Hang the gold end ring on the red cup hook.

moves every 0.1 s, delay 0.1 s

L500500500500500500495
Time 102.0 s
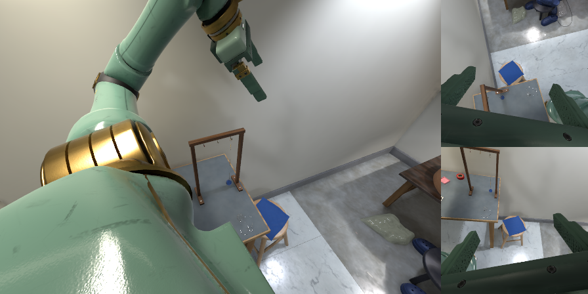C542 R583564263479555581582464545110e595579161 L518545354558579518495525403110e435550354

L503505505501498499500
L507512512502494497486
L512521520504490495500
L516528526505486494491
L516531528505484493500
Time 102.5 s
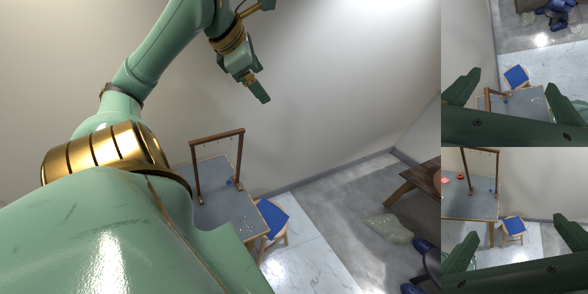C542 R583564263479555581582464545110e595579161 L522551361560576527507529405087e436556354

L515531527506484492490
L513530523507484492500
L511529520507483492491e514542485
L510528518506483492500e514542483
L508527516506484492491e513538480
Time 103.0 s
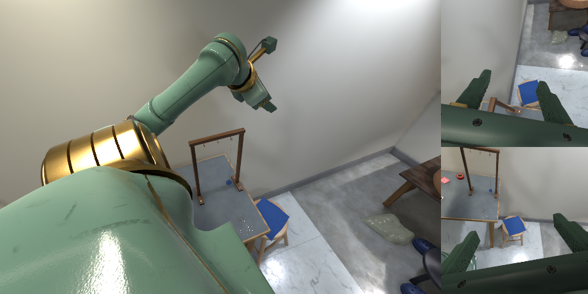C542 R583564263479555581582464545110e595579161 L529568373557563553539536415068e442577349

L506527514506484492500e511535478
L504525512506483493491e510532478
L502524509506483493500e509528478
L501524507506484492491e506525478
L499524506506484492500
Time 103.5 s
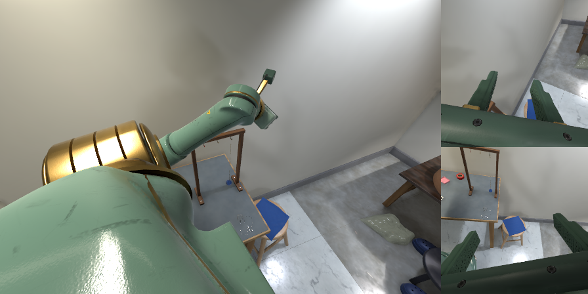C542 R583564263479555581582464545110e594579161 L532582380545550574566537435041e448595338

L498523505506483493490
L496522503506483493500
L495521502506484493495
L494520501506484492500
L492520500506484492500
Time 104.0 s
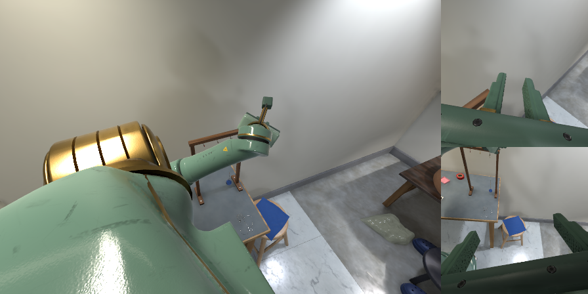C542 R583564263479555581582464545110e595579161 L531594382526535590587532462026e451605327

L490520499506484493500
L489519498506484493500
L488519498506484493500
L487519497506484493500
L486518497506483493500
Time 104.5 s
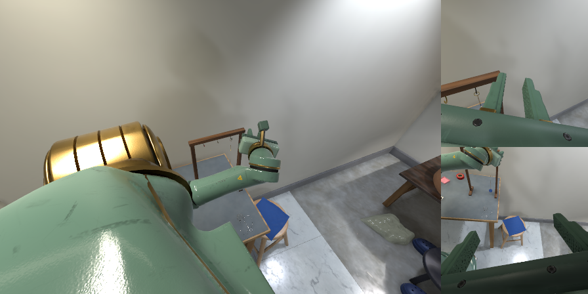C542 R583564263479555581582464545110e595579161 L525605381502523597597522493026e455612316

L485518497506483493500
L483518497506484493500
L482518497506484493500
L482516497505485493500
L484514498504487494500
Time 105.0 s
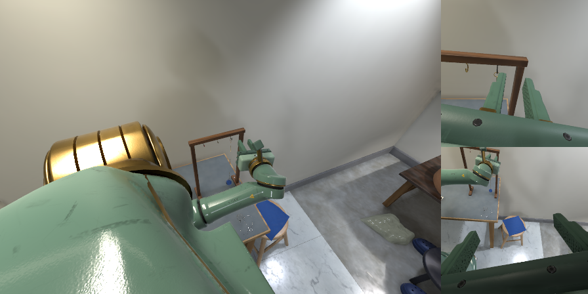C542 R583564263479555581582464545110e595579161 L517614379475513596597508524026e462617305

L487511499503490496500
L491507500503493497500
L495504500502496498500
hold
L499500499
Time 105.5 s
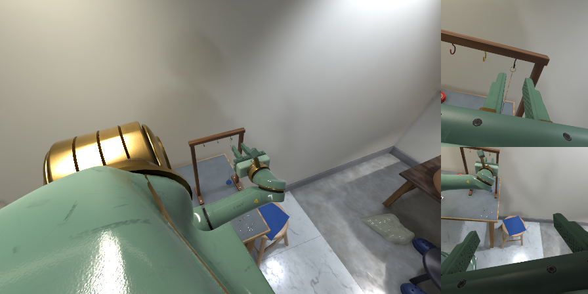C542 R583564263479555581582464545110e595579161 L512619379463510592593500538026e466618300

hold
hold
L498502504
L495504510
L492505518
L489506523499500500500
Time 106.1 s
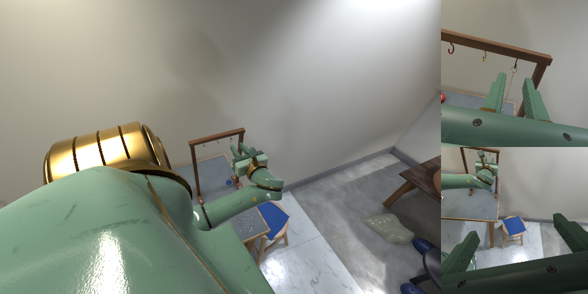C542 R583564263479555581582464545110e595579161 L510620382463510592593500538026e465618301

L490506522
L493503517
L495501512
L497500507
L498500503
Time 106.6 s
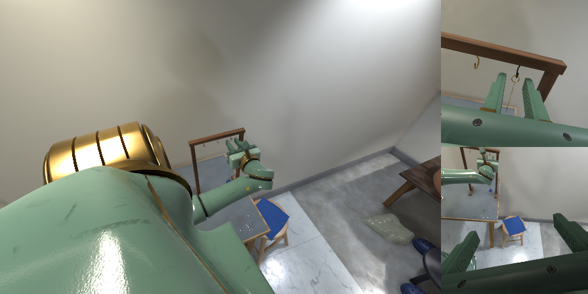C542 R583564263479555581582464545110e595579161 L506622391462511592593500538026e463616307

L499500501
hold
L500500500500501500483
hold
hold
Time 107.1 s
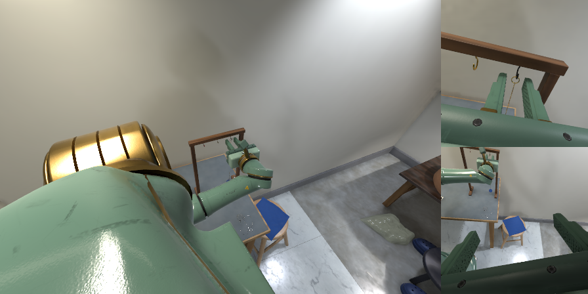C542 R583564263479555581582464545110e595579161 L506622392463511592593500537012e462616307

hold
L500499500499500499500
L500498499495500498497
L500498498491500496500
L501498498486500494500
L501498498483500493500
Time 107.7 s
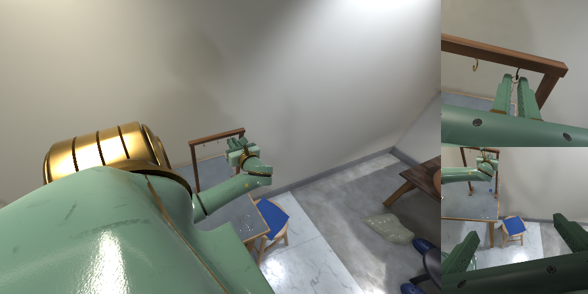C542 R583564263479555581582464545110e595579161 L506622392464519591593500537011e463616307

L501498498482500493500
L501499497482500493500
L500499497483500493500
L500499498484500494500
L501499498487500495500
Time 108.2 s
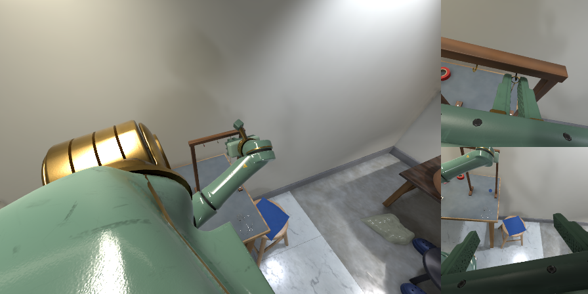C542 R583564263479555581582464545110e595579161 L506621390468551580593500537011e470617304

L501499498492500497500
L500500499496500498500
hold
hold
hold
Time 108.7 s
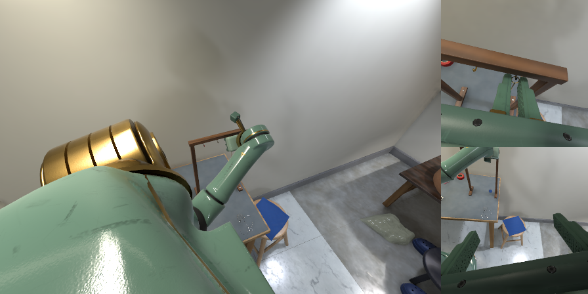C542 R583564263479555581582464545110e595579161 L507621390472564572593500536011e476617304

hold
hold
L500498500
L500496500
L500495500
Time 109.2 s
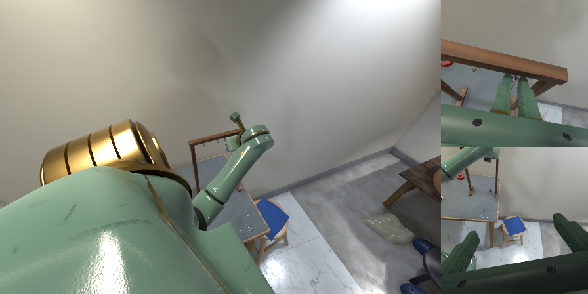C542 R583564263479555581582464545110e595579161 L507621390472563572593500537011e476617304

L500494498
L501495496
L502496495
L502497494
L502498492
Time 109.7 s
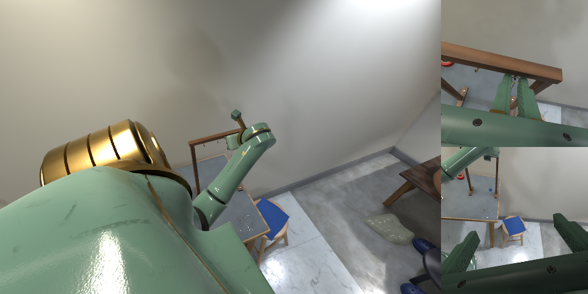C542 R583564263479555581582464545110e595579161 L508619389472563572593500537011e478617304

L497499491
L490500490
L483500489500499501500
L479499488
L478499489500500500500
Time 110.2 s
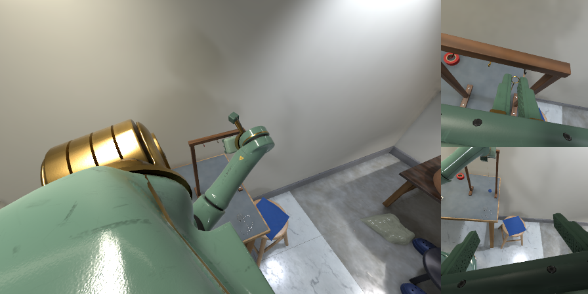C542 R583564263479555581582464545110e595579161 L504618384471563572593500537011e475618299

L477500490
L477500491
L477500491e478500491
L476499492
L476499493
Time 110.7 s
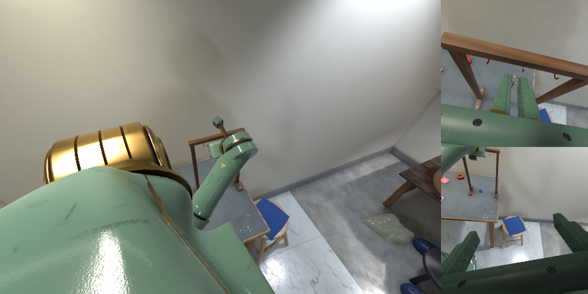C542 R583564263479555581582464545110e595579161 L492618378472563572593500537011e465619293

L480500495
L484500497
L491500499
hold
hold
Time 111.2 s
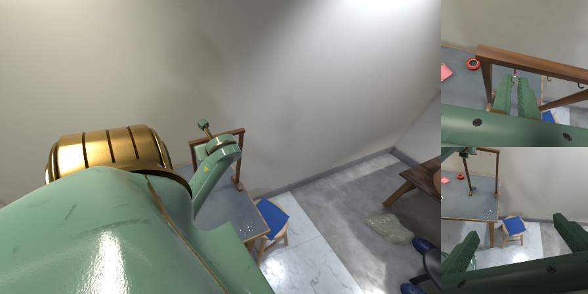C542 R583564263479555581582464545110e595579161 L483618376471563572593500537011e457619290

hold
L499500501
L498500503
L497500504
L498500505
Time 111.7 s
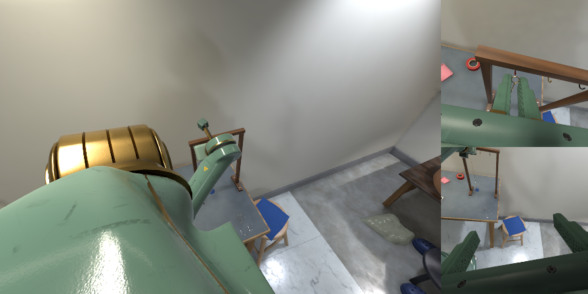C542 R583564263479555581582464545110e595579161 L482619377471563572593500537011e456619290

L498501505
L498502504
L498504503
L498506503
L499506502
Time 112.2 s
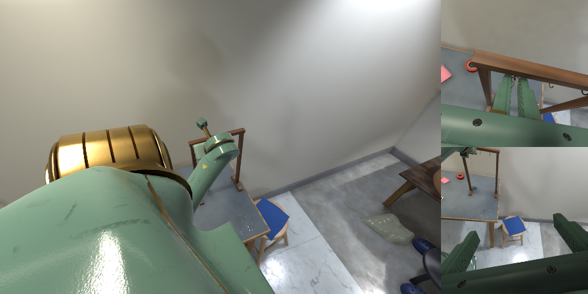C542 R583564263479555581582464545110e595579161 L481620379471563572593500537011e455619291

L499505502
L500504501
hold
hold
hold
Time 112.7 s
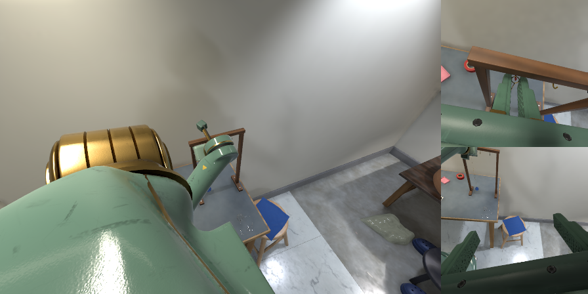C542 R583564263479555581582464545110e595579161 L481623380471563572593500537011e454618292

hold
hold
hold
hold
hold
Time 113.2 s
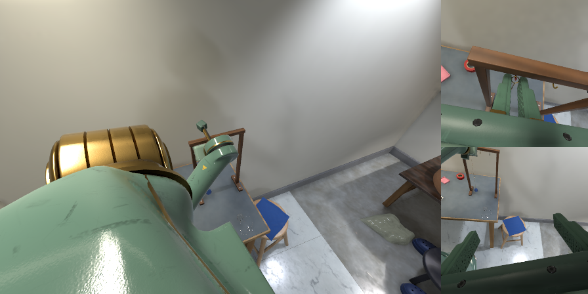C542 R583564263479555581582464545110e595579161 L481623380471563572593500537011e454618292

hold
hold
hold
L499499500500500500515
hold
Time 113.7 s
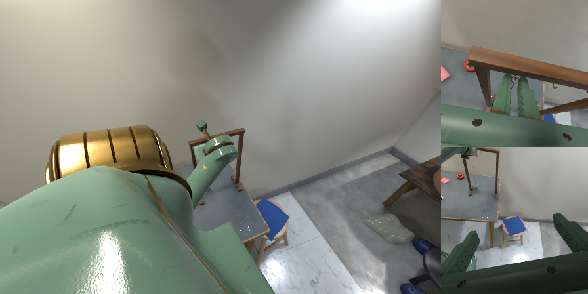C542 R583564263479555581582464545110e595579161 L481623380471563572593500537011e454618292

hold
L500500500
hold
L501497497
L503494493501500500500
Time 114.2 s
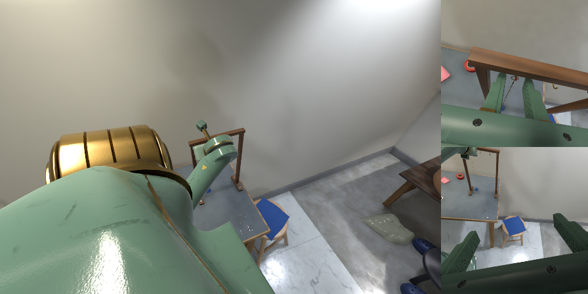C542 R583564263479555581582464545110e595579161 L481622380471563572593500537026e454618292

L506490484505500502500
L510487474510500504518
L513486468515500506500
L514487466517500507500
L511489472517500507500
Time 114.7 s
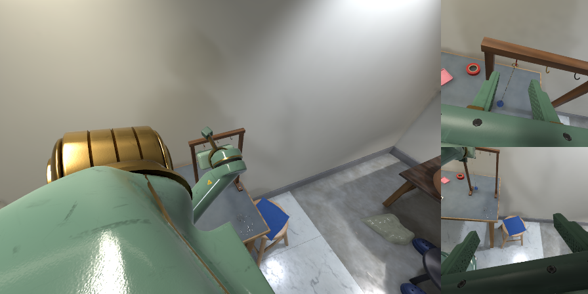C542 R583564263479555581582464545110e595579161 L485617370468551580593500537044e451618285

L507491480516500507500
L504494489511500504500
hold
hold
hold
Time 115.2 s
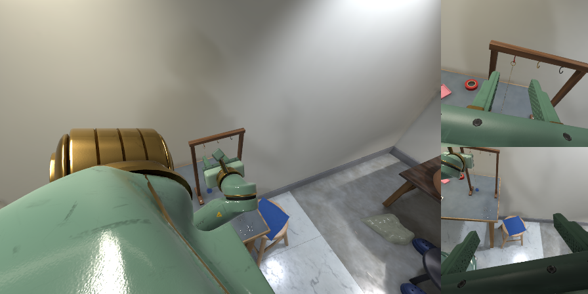C542 R583564263479555581582464545110e595579161 L489613360465530589593500537044e446617280

hold
hold
hold
hold
hold
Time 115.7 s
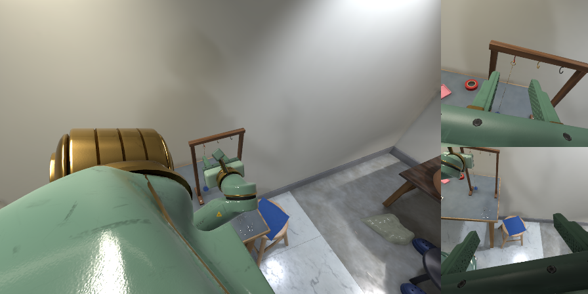C542 R583564263479555581582464545110e595579161 L489613361465530589593500537044e446617280

hold
hold
hold
hold
hold
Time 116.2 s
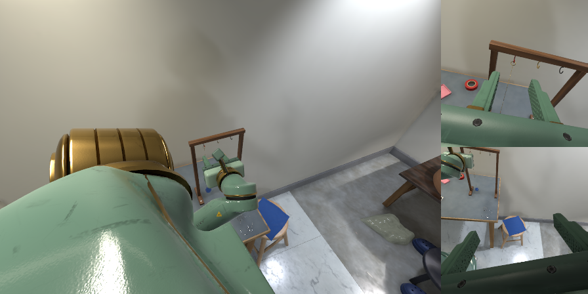C542 R583564263479555581582464545110e595579161 L489613361465530589593500537044e446617280

hold
hold
hold
hold
hold
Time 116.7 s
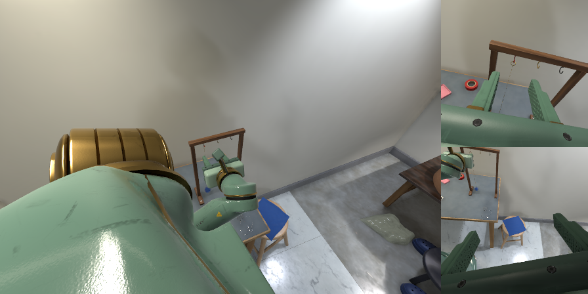C542 R583564263479555581582464545110e595579161 L489613361465530589593500537044e446617280

done
